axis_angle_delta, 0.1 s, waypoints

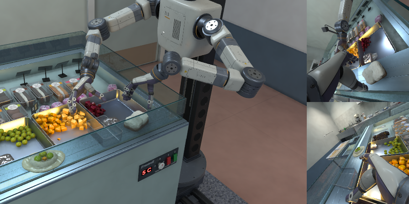R 685 172 157, -2 88 -47, 100 2 0, 96, tips 16 -22 118, 21 116 119, 4 116 119, -12 117 116, -28 113 96. L 518 274 180, 28 10 -96, -34 94 0, 87, tips 15 4 125, 21 -98 126, 4 -98 126, -12 -99 122, -28 -99 105. Camera 1273 1241 938, -56 -65 -52, -79 61 9

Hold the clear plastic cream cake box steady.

right position: 0.0 0.2 -0.4; rotation: -0.55 0.33 -0.77 0.5; thumb: 0.0 -0.1 0.0; index: 0.0 0.0 0.0; middle: 0.0 0.0 0.0; ring: 0.0 0.0 0.0; little: 0.0 0.0 0.0
left position: 0.0 0.0 0.0; rotation: -0.31 0.02 0.95 0.8; gripper: 8.7; thumb: 0.0 0.0 0.0; index: 0.0 0.0 0.0; middle: 0.0 0.0 0.0; ring: 0.0 -0.1 0.0; little: 0.0 0.0 0.0
